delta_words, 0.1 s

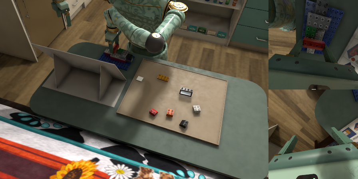R -393 775 1168, 0 100 0, 64 0 -77, 110. L -100 882 1056, 1 100 0, -39 0 -92, 63. Base. Camera 957, 2 77 64, 100 -2 0

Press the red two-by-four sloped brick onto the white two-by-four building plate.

R right 0 L down 12 tipaway 0 close 10 B500500500
